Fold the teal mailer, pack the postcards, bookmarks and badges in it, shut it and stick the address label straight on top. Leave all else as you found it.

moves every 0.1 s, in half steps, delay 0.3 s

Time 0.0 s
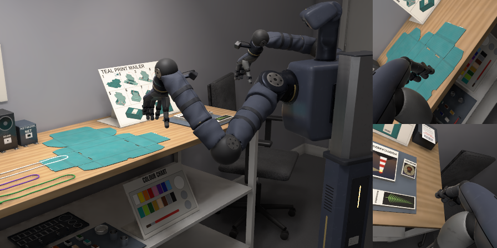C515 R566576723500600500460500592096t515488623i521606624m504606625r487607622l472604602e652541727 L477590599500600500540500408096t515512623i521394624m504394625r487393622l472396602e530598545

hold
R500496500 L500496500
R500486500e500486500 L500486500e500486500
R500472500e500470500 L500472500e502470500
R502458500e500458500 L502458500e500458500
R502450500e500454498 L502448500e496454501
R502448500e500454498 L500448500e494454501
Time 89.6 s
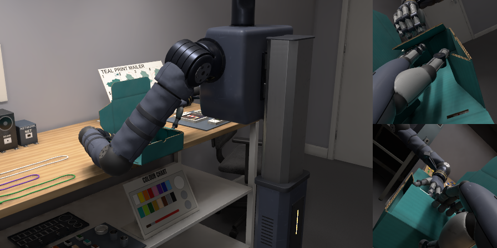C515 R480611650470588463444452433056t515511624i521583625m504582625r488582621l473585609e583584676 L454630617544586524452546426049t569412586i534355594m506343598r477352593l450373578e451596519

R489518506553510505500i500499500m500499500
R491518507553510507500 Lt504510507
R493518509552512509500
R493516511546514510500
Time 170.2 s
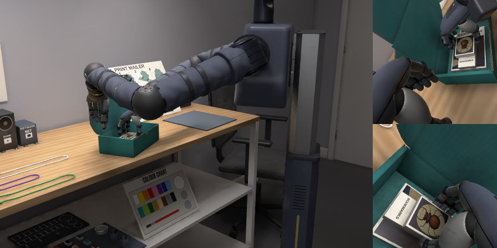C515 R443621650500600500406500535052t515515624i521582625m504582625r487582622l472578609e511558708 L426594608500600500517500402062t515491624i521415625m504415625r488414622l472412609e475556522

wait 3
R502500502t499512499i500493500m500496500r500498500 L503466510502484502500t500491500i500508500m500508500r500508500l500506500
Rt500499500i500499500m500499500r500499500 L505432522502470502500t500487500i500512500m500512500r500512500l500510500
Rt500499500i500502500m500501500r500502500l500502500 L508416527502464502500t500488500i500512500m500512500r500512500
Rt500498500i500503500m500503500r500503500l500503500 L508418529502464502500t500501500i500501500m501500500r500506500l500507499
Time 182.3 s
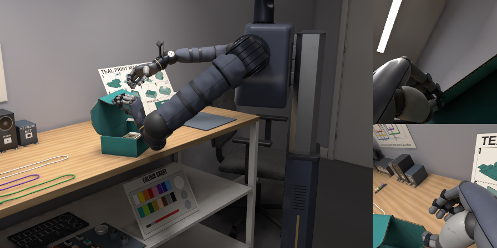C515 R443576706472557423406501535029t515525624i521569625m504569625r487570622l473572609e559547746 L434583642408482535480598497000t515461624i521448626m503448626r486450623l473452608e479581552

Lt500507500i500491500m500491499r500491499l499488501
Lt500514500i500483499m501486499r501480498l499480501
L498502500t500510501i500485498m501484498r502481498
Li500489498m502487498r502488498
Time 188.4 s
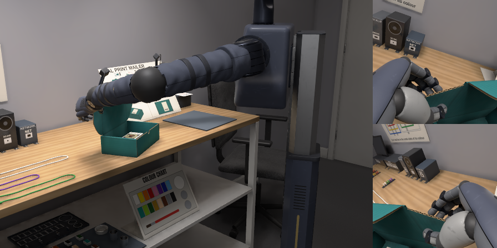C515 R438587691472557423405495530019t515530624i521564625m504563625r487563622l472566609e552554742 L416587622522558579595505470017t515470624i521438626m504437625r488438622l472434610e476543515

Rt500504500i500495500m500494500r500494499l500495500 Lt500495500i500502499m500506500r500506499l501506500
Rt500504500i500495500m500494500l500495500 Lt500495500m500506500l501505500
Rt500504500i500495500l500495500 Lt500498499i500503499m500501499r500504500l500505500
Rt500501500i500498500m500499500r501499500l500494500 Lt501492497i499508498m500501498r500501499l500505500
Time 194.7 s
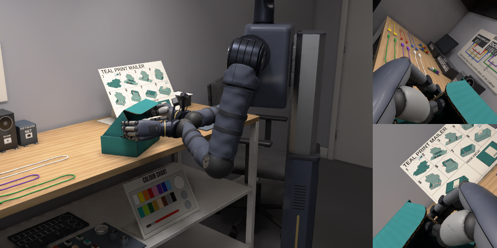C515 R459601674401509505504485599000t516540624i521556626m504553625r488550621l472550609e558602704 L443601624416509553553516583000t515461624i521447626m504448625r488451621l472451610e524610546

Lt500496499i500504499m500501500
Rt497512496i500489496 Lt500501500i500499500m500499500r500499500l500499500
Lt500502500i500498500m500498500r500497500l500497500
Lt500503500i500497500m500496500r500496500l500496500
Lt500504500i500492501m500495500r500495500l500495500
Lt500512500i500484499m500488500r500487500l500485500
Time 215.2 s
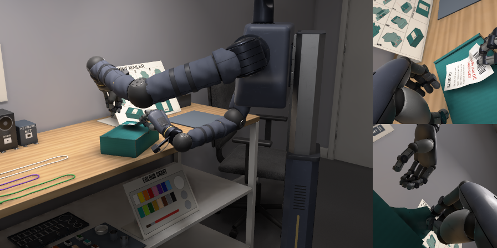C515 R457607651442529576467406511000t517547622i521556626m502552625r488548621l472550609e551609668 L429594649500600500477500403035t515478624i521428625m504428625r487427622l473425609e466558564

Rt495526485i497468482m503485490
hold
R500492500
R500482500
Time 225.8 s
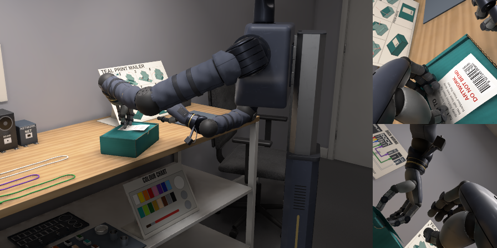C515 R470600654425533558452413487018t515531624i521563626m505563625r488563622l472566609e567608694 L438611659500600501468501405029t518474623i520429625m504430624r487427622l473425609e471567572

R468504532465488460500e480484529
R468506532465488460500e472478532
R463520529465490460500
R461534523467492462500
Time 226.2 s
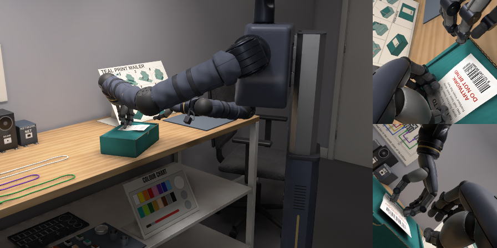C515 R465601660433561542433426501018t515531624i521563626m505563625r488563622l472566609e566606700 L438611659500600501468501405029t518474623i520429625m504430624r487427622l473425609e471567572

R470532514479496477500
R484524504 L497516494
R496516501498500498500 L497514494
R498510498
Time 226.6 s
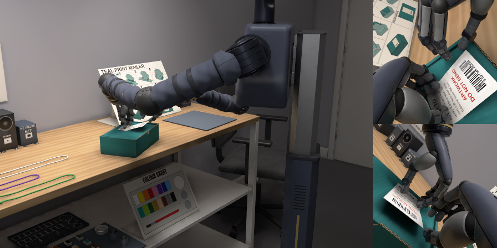C515 R458606665453587517414451512018t515531624i521563626m505563625r488563622l472566609e560602706 L438611659500600501468501405029t518474623i520429625m504430624r487427622l473425609e471567572

hold
hold
R498502500
hold
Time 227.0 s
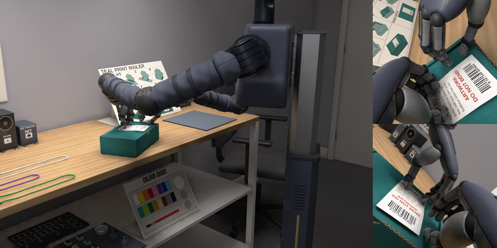C515 R457609665455588515413453513018t515531624i521563626m505563625r488563622l472566609e559602706 L438611659500600501468501405029t518474623i520429625m504430624r487427622l473425609e471567571

hold
R498504498 L497516496
R497506496 L497520496
hold
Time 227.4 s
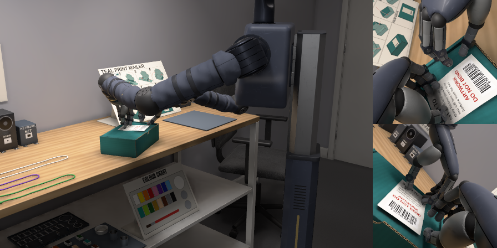C515 R457609665455588515413453513018t515531624i521563626m505563625r488563622l472566609e559602706 L438611659500600501468501405029t518474623i520429625m504430624r487427622l473425609e471567571

L497520494496500501500
hold
Rt501499501
R496502501
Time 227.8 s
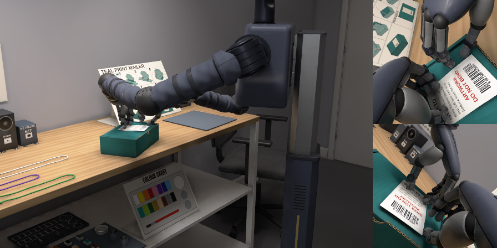C515 R457609665455588515413453513017t514531624i521563626m505563625r488563622l472566609e559602706 L438611659500600501468501405029t518474623i520429625m504430624r487427622l473425609e471567572

R496502499
R494502497
R493504495
R495504495
R495504493
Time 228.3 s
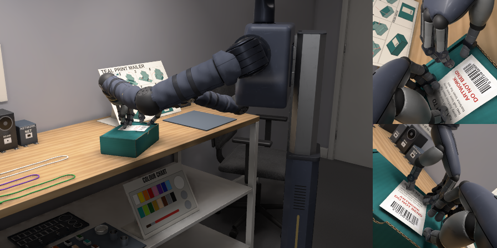C515 R457609664455588515413453513017t515531625i521563626m505563625r488563622l472566609e559602705 L438611659500600501468501405029t517474623i521429625m504430624r487427622l473425609e471567572

R495504493
hold
R496502499t502498500
hold
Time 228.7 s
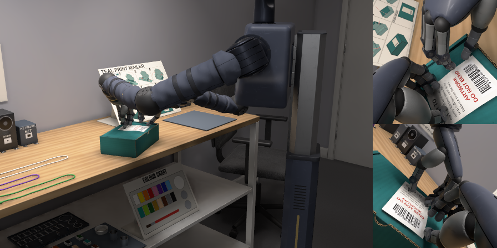C515 R457609663455588515413453513017t514531625i521563626m505563625r488563622l472566609e558602704 L438611659500600501468501405029t517474623i521429625m504430624r487427622l473425609e471567572

hold
R500496502501502504500t501498500
R504490501501504508500
R517486488504506516500t499500500
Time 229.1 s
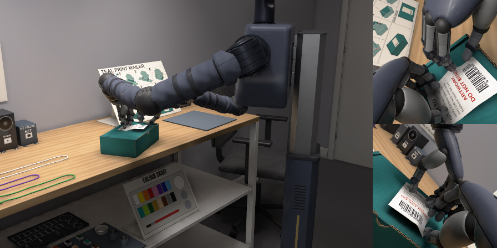C515 R457609663455588515413453513017t515531624i521563626m505563625r488563622l472566609e558603704 L438611659500600501468501405029t517474623i521429625m504430624r487427622l473425609e471567572

R527486472509508523500
R523496459512508527500t499501500e525522462
R508506455511510525500e514520456
R495512464507508519500
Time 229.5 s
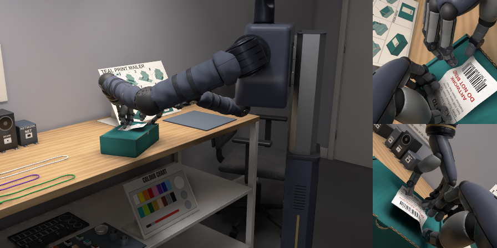C515 R459607661448583519418445515019t515529624i521563626m505563625r488563622l472566609e560604702 L438611659500600501468501405029t517474623i521429625m504430624r487427622l473425609e471567572

R489514479504506514500
R491510493
R494506499
hold
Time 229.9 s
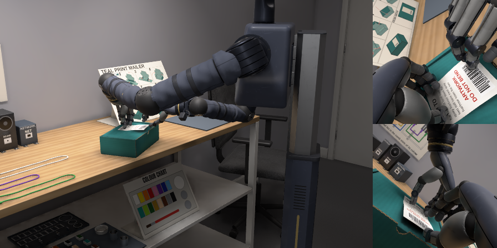C515 R461607653437572527429432515018t515530624i521563626m505563625r488563622l472566609e564608694 L438611659500600501468501405029t517474623i520429625m504430624r487427622l473425609e471567572

hold
R507500535497498494500
R513500565494498489500
R506502564494496487500
R494506543494496487500e499482540
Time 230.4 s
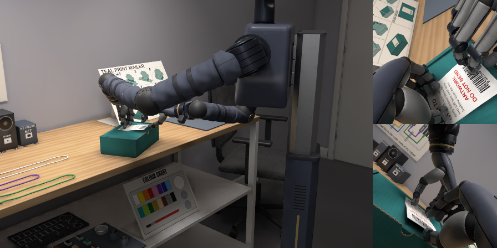C515 R460608653436571528430430516018t515530624i521563626m505563625r488563622l472566609e564608692 L438611659500600501468501405029t517474623i520429625m504430624r487427622l473425609e471567572

R487508522e491490521
R485508506e491498505
R487506496
R489504491 Lt498504501
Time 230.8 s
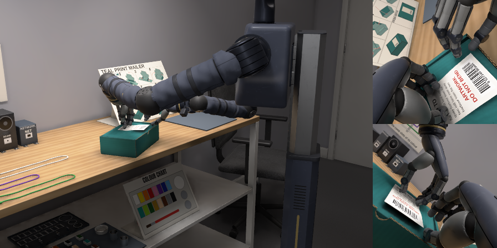C515 R462608664441577524424437516018t515530624i521563626m505563625r488563622l472566609e567605702 L438611659500600501469501405029t517474623i520429625m504431624r487427622l473425609e471567572

R491502489
R492502487
hold
R496502499
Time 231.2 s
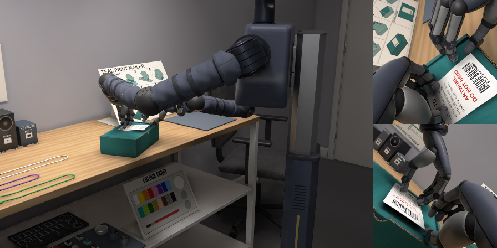C515 R460609664442578523423438517018t515531624i521563626m505563625r488563622l472566609e565605702 L438611659500600501468501405029t517474623i521429625m504430624r487427622l473425609e471567572

hold
hold
R494502501500500502500t500492500i500508500m499508500r500509500l500508500
R494500501501500504500t500488500i500512500m499512500r500511500l500512500
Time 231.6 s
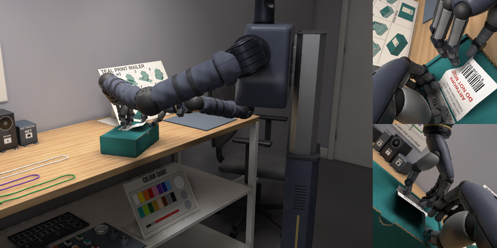C515 R459609662442578523423438517018t515531624i521563626m505563625r488563622l472566609e564606701 L438611659500600501468501405029t517474623i521429625m504430624r487427622l473425609e471567572

R494500501501500506500t500488500r500510500
R494500501501500506500t501488500m500505500
R494500501501500506500t501489501
R494500503501500506500t501490501
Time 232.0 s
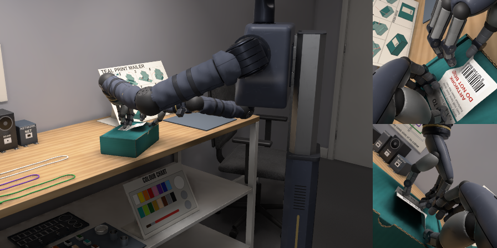C515 R459608662441577524424437516028t514527624i521570626m504570625r488571622l472573610e564606700 L438611659500600501468501405029t517474623i521429625m504430624r487427622l473425609e471567572

R494502501501500506500t501491501
R496502501503500506500t501492501
R507498495503500506500
R517496488501500506500
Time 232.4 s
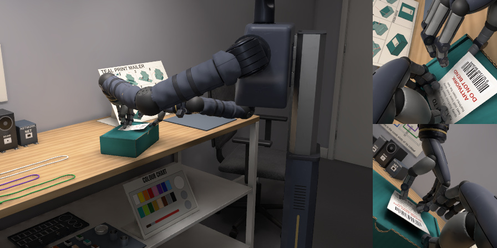C515 R458607662437574524428433516040t515520624i521575626m504575625r488575622l472578609e565606700 L438611659500600501468501405029t517474623i521429625m504430624r487427622l473425609e471567572

R505500473
R483504464e478506471
R468504472t501498500e467502476
R464506487
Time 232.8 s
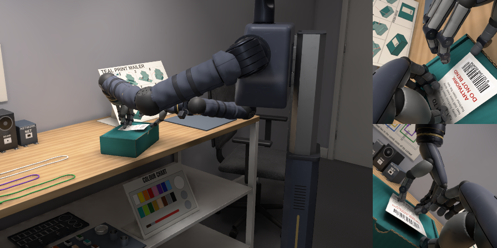C515 R460606661434570525431429515045t515515625i521575626m504575625r488575622l472578609e567606700 L438611659500600501468501405029t517474623i521429625m504430624r487427622l473425609e471567572

R471508498t502499500
R480506505t502499500
Rt502499500
Rt501499500
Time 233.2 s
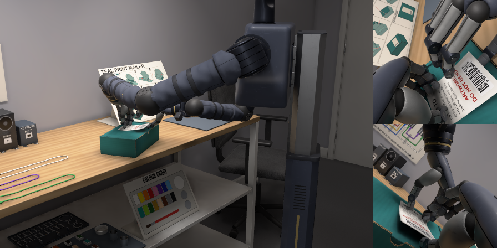C515 R455606656433570525431429515045t514515625i521575626m504575625r488575622l472578609e562607695 L438611659500600501468501405029t517474623i521429625m504430624r487427622l473425609e471567572

hold
hold
R498502500503502504500t500504500i500494500m500495500r500494500l500495500
R500502498503502510500t499505500
R501500496504502512500i500494500m500495500r500494500
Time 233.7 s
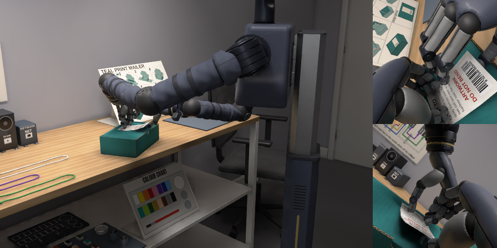C515 R453606656433570525431429515043t516517624i521575626m504575625r488575622l472578609e561607695 L438611659500600501468501405029t517474623i521429625m504430624r487427622l473425609e471567572

R506500497503502510500t499504500i500493500m500495500r500494500l500495500
R506502497505504509500t500504500i500494500m500495500r500494500l500495500
R506502499506504511500t500504500i500493500m500495500r500494500l500495500
R504502499504502512500t500504500i500493499m500495500r500494500l500495500
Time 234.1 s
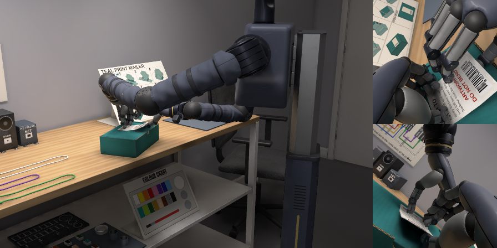C515 R454606656430566527435425515034t515521624i521569626m504570625r488569622l472573609e562608694 L438611659500600501468501405029t517474623i521429625m504430624r487427622l473425609e471567572

R504504499503502510500t500504500i500493499m500495500r500494500l500494500
R504504499503504510500t500504500i500494500m500495500r500494499l501494500
R504504497504504512500t500505500i500496500m500495500r500494499l501494500
R504504497504502512500t500505500i500495500m500495500r500494500l500494500
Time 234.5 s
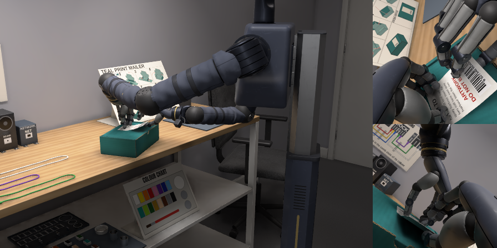C515 R456606655426559531442420513022t515525624i521561626m504564625r488562622l472567609e564608693 L438611659500600501468501405029t517474623i521429625m504430624r487427622l473425609e471567572

R504504497503502510500t500505500i500495500m500495500l500494500
R502506500505504509500t500505500m500495500r500496500l500494500
R502508500505504509500t500505500m500495500
R502508500t500505500m500496500l500497500
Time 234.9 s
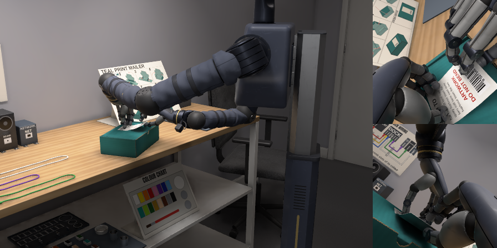C515 R457606655422552534449415512010t515531624i521554625m504558625r488554622l473559609e566609692 L438611659500600501468501405029t517474623i521429625m504430624r487427622l473425609e471567572

R502508500500500502500t500505500
Rt500506500
Ri500498500l500499500
Rt501517493i499489495m501495497r500496500l500496500
